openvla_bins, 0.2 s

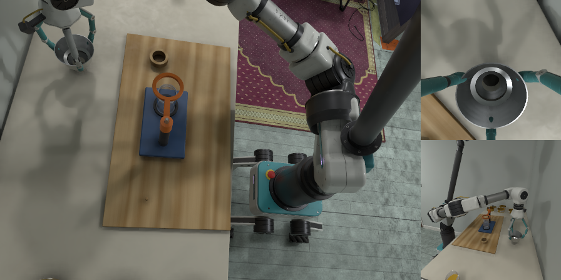R -351 -228 805, -19 32 93, -37 -90 23, 81, tips 0 -46 199, 41 24 199, -40 24 199. Camera 817, 19 -31 -93

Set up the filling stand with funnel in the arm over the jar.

133 121 105 127 129 129 96 128 128 128 128 128 128 128 128 128
